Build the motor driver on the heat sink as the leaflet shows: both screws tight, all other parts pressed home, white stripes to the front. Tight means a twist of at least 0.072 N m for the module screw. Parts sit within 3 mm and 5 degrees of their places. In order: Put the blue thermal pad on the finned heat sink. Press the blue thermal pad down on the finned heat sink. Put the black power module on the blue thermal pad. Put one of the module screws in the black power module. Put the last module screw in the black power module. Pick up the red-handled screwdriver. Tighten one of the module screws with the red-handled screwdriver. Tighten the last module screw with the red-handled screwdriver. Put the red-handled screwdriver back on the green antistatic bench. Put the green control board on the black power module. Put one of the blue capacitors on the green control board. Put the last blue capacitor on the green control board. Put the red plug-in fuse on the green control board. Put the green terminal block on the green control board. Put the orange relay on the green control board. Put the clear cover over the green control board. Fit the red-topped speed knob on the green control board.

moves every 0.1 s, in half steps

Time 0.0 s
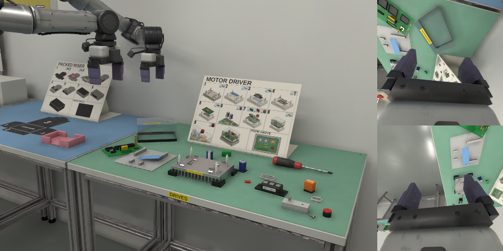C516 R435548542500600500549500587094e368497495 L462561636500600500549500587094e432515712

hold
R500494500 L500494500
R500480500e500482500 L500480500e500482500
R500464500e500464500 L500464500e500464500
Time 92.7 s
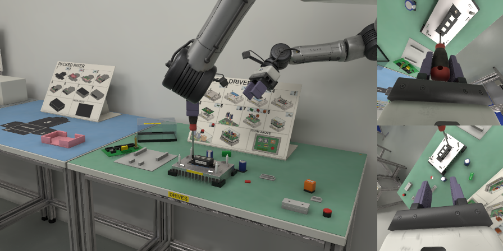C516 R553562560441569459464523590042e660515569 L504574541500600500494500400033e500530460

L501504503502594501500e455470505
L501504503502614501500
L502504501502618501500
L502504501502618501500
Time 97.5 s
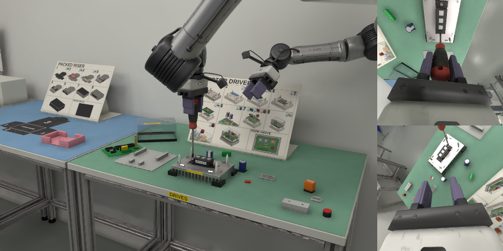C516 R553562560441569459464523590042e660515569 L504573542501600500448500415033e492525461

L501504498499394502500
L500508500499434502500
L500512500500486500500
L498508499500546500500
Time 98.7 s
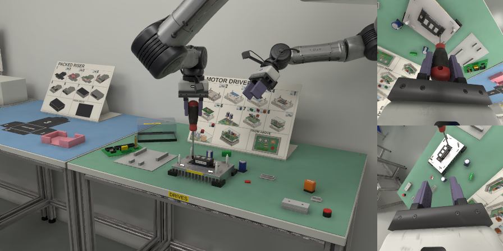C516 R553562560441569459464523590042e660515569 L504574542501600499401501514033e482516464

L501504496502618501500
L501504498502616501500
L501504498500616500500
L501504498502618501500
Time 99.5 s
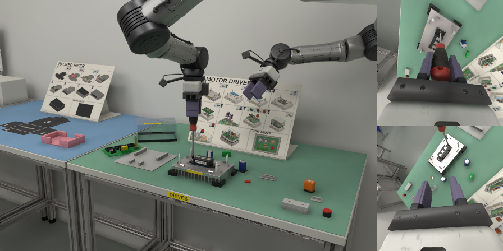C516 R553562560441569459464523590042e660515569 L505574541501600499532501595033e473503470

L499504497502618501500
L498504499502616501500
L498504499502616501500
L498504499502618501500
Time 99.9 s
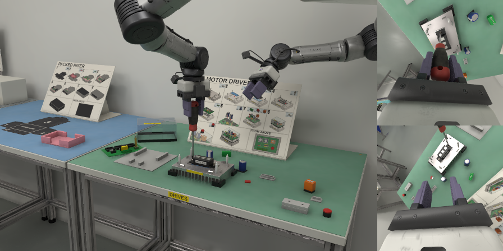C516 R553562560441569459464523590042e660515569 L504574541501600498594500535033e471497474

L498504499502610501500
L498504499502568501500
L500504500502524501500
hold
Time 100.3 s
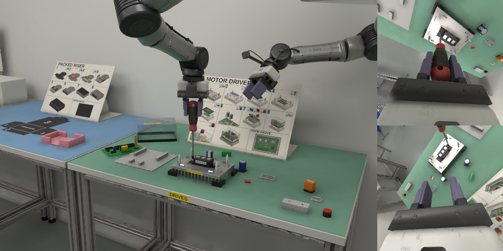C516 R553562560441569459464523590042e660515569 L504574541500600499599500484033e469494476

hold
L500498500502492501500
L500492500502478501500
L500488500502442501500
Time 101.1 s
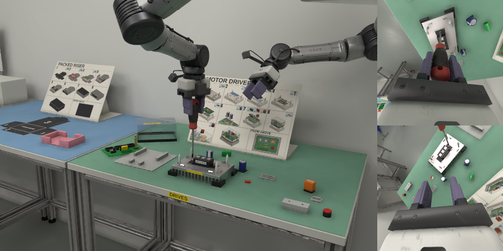C516 R553562560441569459464523590042e660515569 L504573541500600500577500564033e471498472

L501500503500386500500
L502500501500386500500
L502500501500386500500
L501500503500388500500
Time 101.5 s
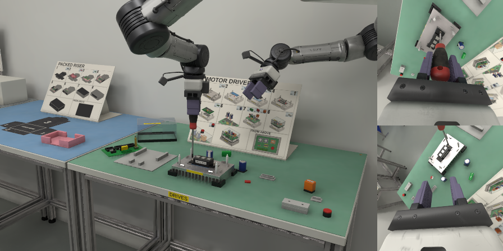C516 R553562560441569459464523590042e660515569 L505573541500600500501500600033e474504469

L499500502500386500500
L499500502500386500500
L499500502500386500500
L499500502500388500500
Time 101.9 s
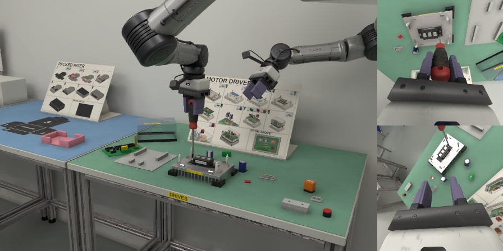C516 R553562560441569459464523590042e660515569 L505573542501600500424501565033e478511466

L497500501500388500500e520524489
L498500499500386500500
L498500499500386500500
L500502500498386499500
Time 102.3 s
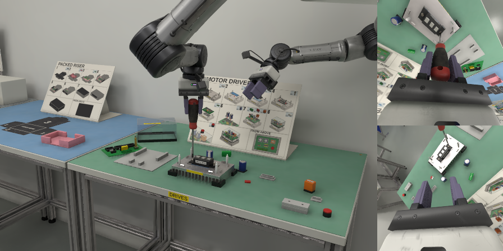C516 R553562560441569459464523590042e660515569 L504573542501600501401501485033e483517463

L500500500498386499500
L498500499499386502500
L498500499499386502500
L500502500500388500500
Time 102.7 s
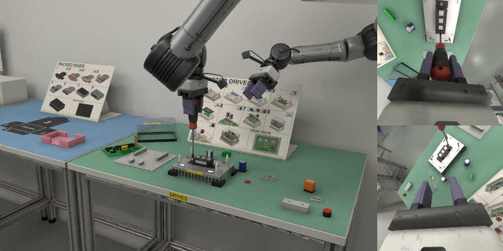C516 R553562560441569459464523590042e660515569 L504573542500600500448500415033e492524461

L501504498500396500500e538528493
L501510498499434502500
L500512500499486502500
L499508502500546500500
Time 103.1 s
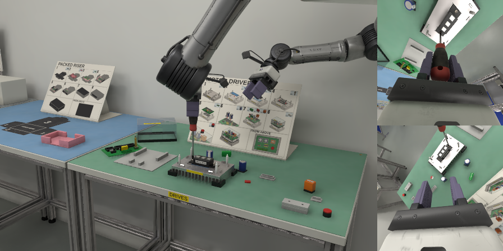C516 R553562560441569459464523590042e660515569 L504574541500600500494500400033e497528460

L501504503501592498500
L502504501503612499500
L504504501502618501500
L502504501502618501500
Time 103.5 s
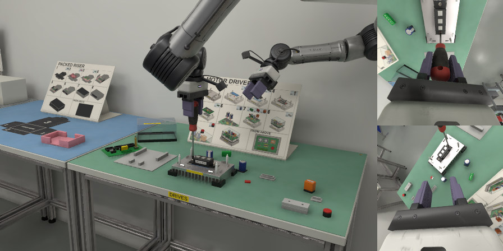C516 R553562560441569459464523590042e660515569 L504574542500600500426500433033e489522462

L502504501500618500500
L503504499500618500500
L503504499502618501500e467464513
L503504499502618501500
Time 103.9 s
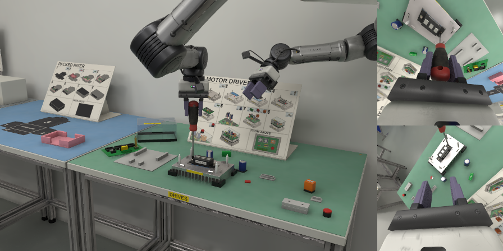C516 R553562560441569459464523590042e660515569 L504574542501600500401501514033e482515464

L501504498500618500500
L501504498500618500500
L501504498502618501500
L501504496502618501500
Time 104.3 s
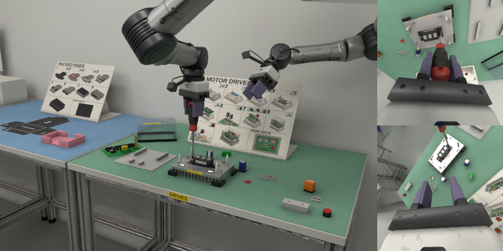C516 R553562560441569459464523590042e660515569 L505574541501600499448501585033e477508468

L501504498502616501500
L499504497502616501500
L499504497502618501500
L499504497502618501500
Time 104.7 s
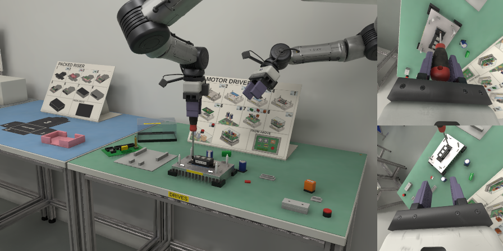C516 R553562560441569459464523590042e660515569 L505574541501600499532501595033e473502471

L498504499502618501500
L498504499502618501500
L498504499502616501500
L498504499502616501500e488470517
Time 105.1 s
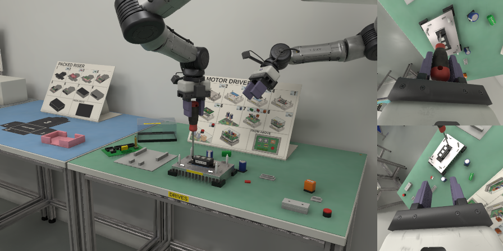C516 R553562560441569459464523590042e660515569 L504574541500600498593500536033e471497474

L498504499502610501500
L498504499502570501500
hold
hold
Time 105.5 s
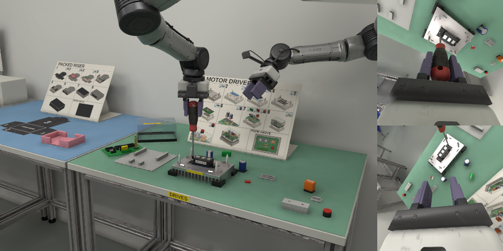C516 R553562560441569459464523590042e660515569 L504575541500600499599500484033e469493476

L498504499502502501500
hold
hold
L500498500502492501500
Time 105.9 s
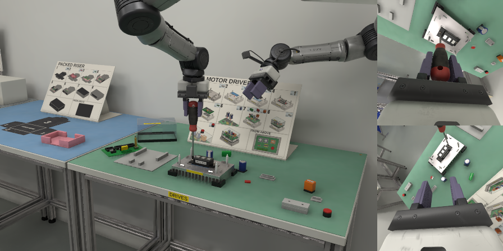C516 R553562560441569459464523590042e660515569 L504575541500600499599500484033e469493476

L500492500502478501500
L499488502500442500500
L500492500500406500500
L503498499500390500500
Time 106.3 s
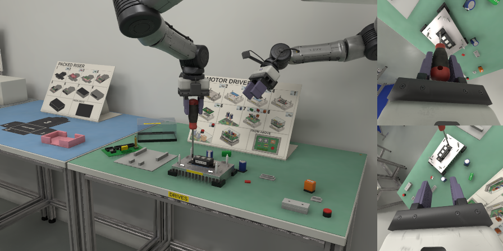C516 R553562560441569459464523590042e660515569 L504573541500600500597500526033e470495474

L502500501500386500500
L501500503499386502500
L502500501499386502500
L502500501500386500500
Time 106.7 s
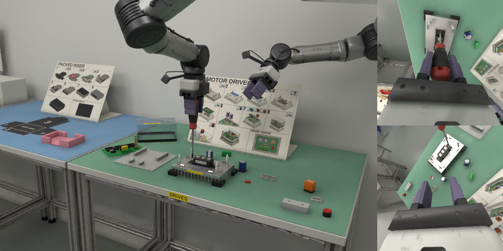C516 R553562560441569459464523590042e660515569 L505573541500600499543501590033e472501471

L501500503500388500500
L499500502500388500500e511522491
L499500502500386500500
L499500502500386500500
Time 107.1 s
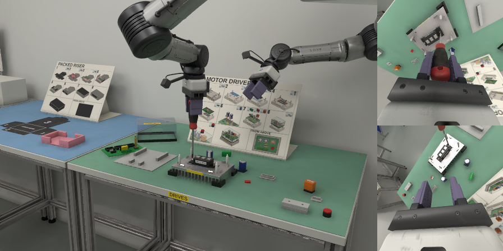C516 R553562560441569459464523590042e660515569 L504573541501600500459500591033e475506468

L501502503500386500500
L500500500500386500500
L498500499500386500500
L497500501500386500500
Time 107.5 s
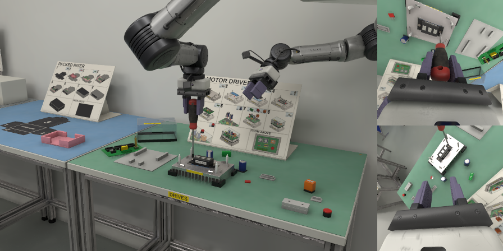C516 R553562560441569459464523590042e660515569 L504573542501600500404501528033e480513465

L497500501500386500500
L500500500500386500500
L500500500498386499500
L498500499497388501500e530528492
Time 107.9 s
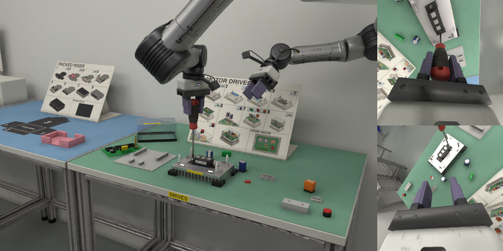C516 R553562560441569459464523590042e660515569 L504573542501600500417501444033e486520462

L498500499499388502500
L499502497502386501500
L501506498500394500500
L501510498499434502500
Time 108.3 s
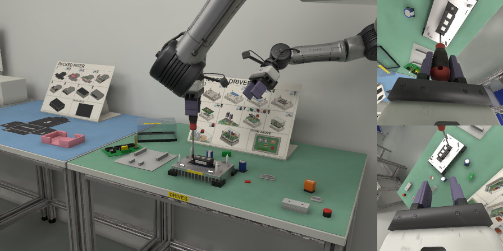C516 R553562560441569459464523590042e660515569 L504573541500600500486500401033e495527460

L499510502499486502500
L499508502500546500500
L499506502501592498500
L502504501503612499500e454464507
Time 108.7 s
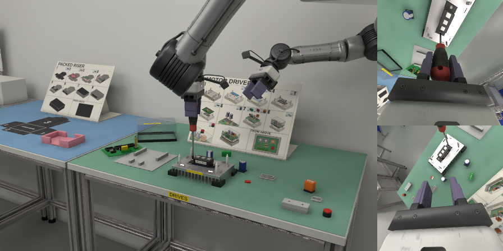C516 R553562560441569459464523590042e660515569 L504574542500600500461500408033e492525461

L504504501502618501500
L504504501502618501500
L502506501500618500500
L503504499502618501500
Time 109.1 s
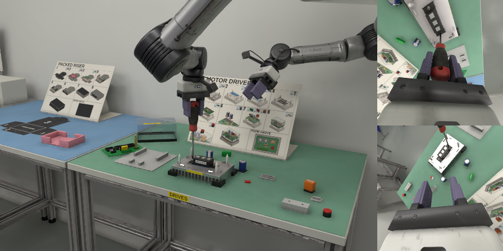C516 R553562560441569459464523590042e660515569 L504575542501600500404501471033e484517463

L503504499502616501500
L503504499502616501500
L501504498500616500500
L501504498500618500500
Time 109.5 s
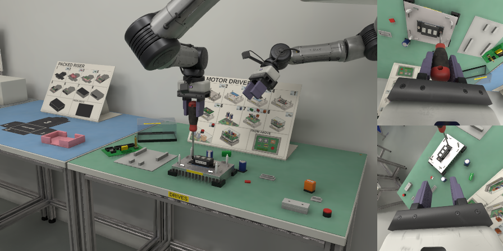C516 R553562560441569459464523590042e660515569 L505575542501600500416501555033e479511466

L501504498502618501500
L501504498502616501500e478468516
L501504498502616501500
L499504497502618501500
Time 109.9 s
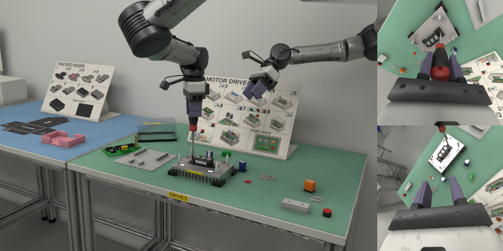C516 R553562560441569459464523590042e660515569 L505575541501600499489501599033e474504470

L499504497502618501500
L499504497502616501500
L498504499502616501500
L498504499502618501500
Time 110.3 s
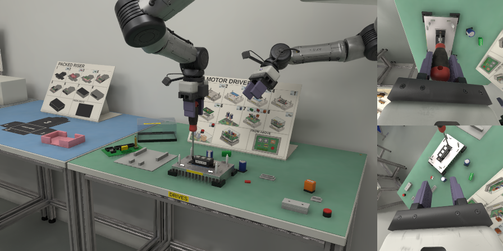C516 R553562560441569459464523590042e660515569 L504575541501600499570500572033e471499473

L498504499502618501500
L498504499502618501500
L498504499502608501500
L500504500502568501500
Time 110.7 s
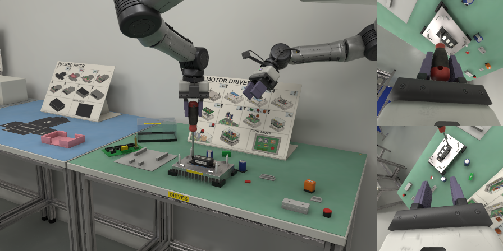C516 R553562560441569459464523590042e660515569 L504575541500600499600500494033e469494476

L500504500
hold
hold
L500498500502494501500e497494501
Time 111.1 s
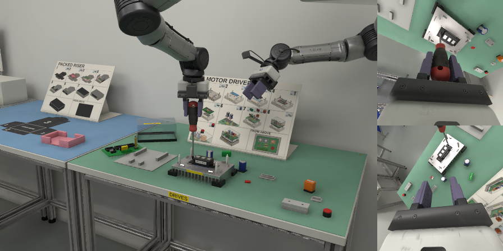C516 R553562560441569459464523590042e660515569 L504575541500600499599500484033e469493476

L500490500502480501500
L499488502502442501500
L500494500500404500500
L503500499500390500500
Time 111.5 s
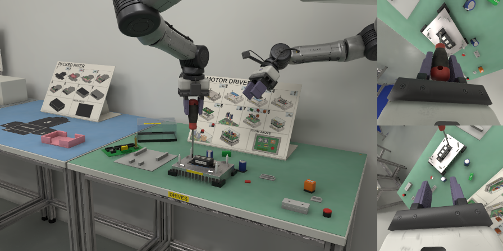C516 R553562560441569459464523590042e660515569 L504573541500600500597500526033e469494475

L502500501499386502500
L502498501500386500500
L502500501500386500500
L500500500500388500500
